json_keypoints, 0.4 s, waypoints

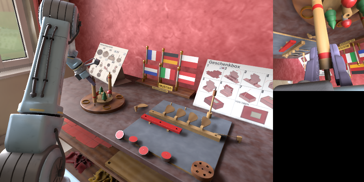R 516 344 165, 45 -33 -83, 59 81 0, 18. Base. Camera -16 -336 500, 74 54 -41, 60 -80 3
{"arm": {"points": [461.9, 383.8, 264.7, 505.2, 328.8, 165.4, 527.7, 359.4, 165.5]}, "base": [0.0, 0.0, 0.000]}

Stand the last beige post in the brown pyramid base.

{"arm": {"points": [461.5, 387.7, 258.2, 510.0, 339.8, 158.9, 522.1, 356.2, 158.9]}}
